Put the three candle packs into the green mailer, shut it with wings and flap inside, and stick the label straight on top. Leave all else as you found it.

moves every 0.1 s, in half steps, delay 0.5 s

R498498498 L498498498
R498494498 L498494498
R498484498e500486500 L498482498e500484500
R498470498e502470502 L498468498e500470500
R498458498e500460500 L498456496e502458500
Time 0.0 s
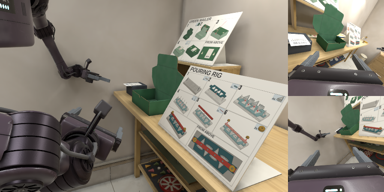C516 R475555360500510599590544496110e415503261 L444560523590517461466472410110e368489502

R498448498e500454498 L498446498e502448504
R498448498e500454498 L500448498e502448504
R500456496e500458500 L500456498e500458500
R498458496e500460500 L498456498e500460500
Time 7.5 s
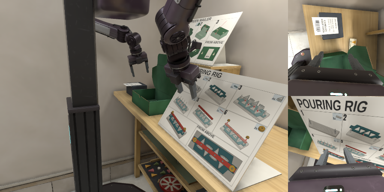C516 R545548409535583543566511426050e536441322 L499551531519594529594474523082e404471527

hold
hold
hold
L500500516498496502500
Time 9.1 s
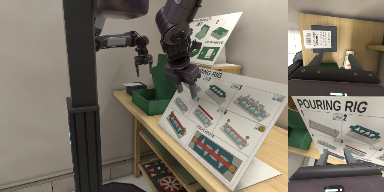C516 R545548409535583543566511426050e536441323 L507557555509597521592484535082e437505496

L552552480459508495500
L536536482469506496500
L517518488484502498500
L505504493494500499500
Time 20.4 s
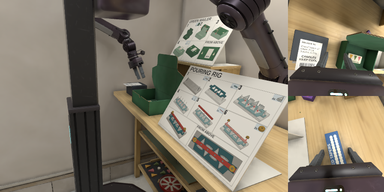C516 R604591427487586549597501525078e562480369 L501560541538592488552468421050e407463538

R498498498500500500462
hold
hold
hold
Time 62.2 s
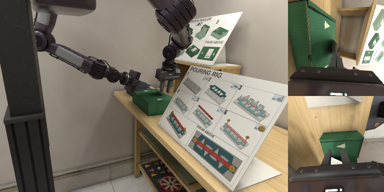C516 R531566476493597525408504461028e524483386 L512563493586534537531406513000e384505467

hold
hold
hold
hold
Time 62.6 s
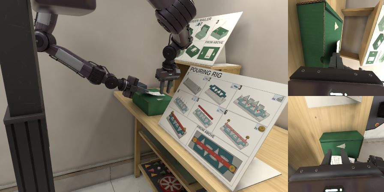C516 R532566476493597525408504461028e524483386 L510569492586534537531406513000e386505466

hold
L498500500
hold
hold
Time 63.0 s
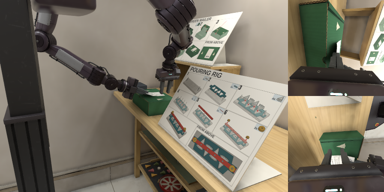C516 R532566476493597525408503461028e524483386 L510571492586534537531406513000e386506466

hold
R490500519
R481504541
R470506566
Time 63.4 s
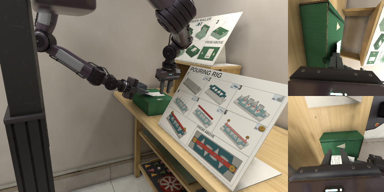C516 R532566476493597525408504461028e524483386 L510571492586534537532406513000e386506466

R463508581 L496498500
R465510577
R471514560
R482520532
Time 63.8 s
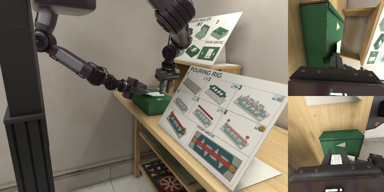C516 R530566479493597525408503461028e524483388 L510571492586534537532406513000e386506466

R495522509 L500498498
R500520498
R500512498 L500498498500500500514
R500510498
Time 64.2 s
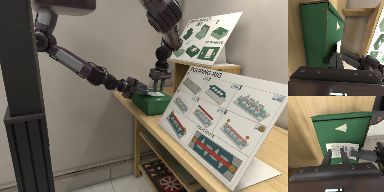C516 R524569495493597525408503461028e518482404 L509571492586534537532406513000e386505466

hold
hold
hold
hold
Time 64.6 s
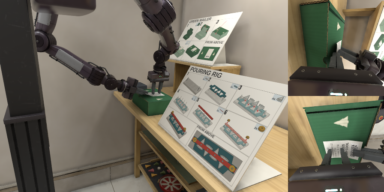C516 R522572498493597525408503461028e514481410 L509571493586535537532406513000e386505466

hold
L491500493
L483496490
L470492487
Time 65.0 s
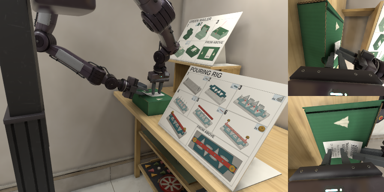C516 R522573498493597524408503461028e514481411 L510570493586534537531406513014e386506466

R498502496 L458490483
R496496496 L441486475
R491486493 L430480470
R472482485 L438478471
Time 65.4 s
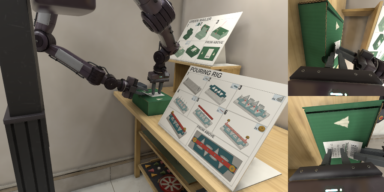C516 R522573498493597525408503461028e514481411 L509570492586534537531406513014e385505466

R455488479 L453480477
R459504481 L474488487500500498500
R476516487
R489518493
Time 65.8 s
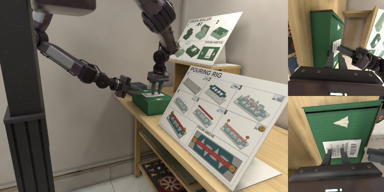C516 R522573498493597525408503461028e514482410 L498568488586534537532406513014e377502465

R496510498
R498506498
hold
hold
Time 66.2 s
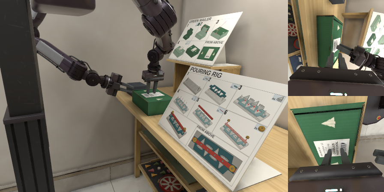C516 R514572494493597525408504461028e515485404 L489564484586534537531406513014e368497464

R498494498 L494494503500500500540
R497482494 L487488510500500500540
R498464482 L478478517500500500540
R496452462500500500540 L471470524500500500540
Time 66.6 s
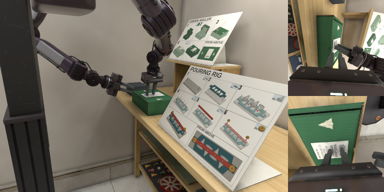C516 R514573494493597525408503461028e514486404 L490565484586534537531406513014e368497464

R492452432500500500540e530500434 L465466526502500500540
R491458406500500500540 L465464526502500500529
R491460392500500502540 L473470523
R491462390500500502533 L480478518
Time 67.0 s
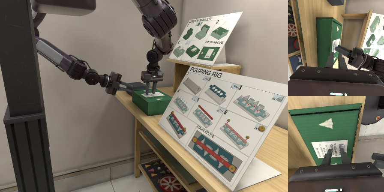C516 R513571493493597525408503461028e515486403 L488563486586534537531406514019e367496465

R490468402 L487486512
R491476423 L494492503
R494486452
R497492476 L498500500
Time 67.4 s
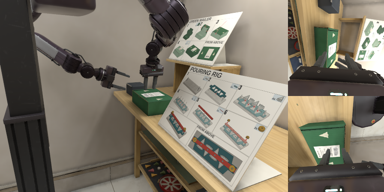C516 R512561478494597525408504461045e520486389 L481556492586534537531406513068e359490470

hold
hold
hold
hold
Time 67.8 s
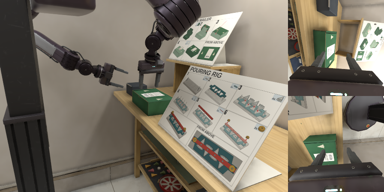C516 R510555460493596525408504461070e523485369 L479553494586534537531406513070e356487472

hold
hold
hold
hold
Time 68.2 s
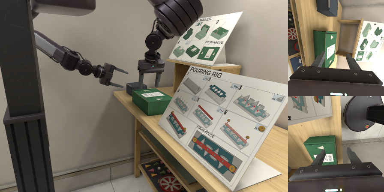C516 R510554457493597525408503461070e523485366 L479554494586534537531406513070e356487472

hold
hold
hold
hold
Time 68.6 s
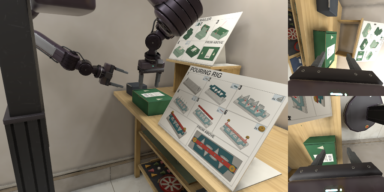C516 R510554457493597525408503461070e523485366 L479553494586534537531406513070e356487472

hold
hold
hold
hold
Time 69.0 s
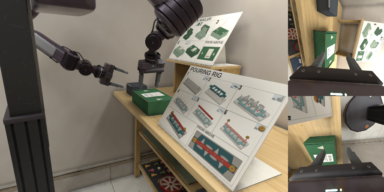C516 R510554457493597525408503461070e523485366 L479554494586534537531406513070e356487472

done
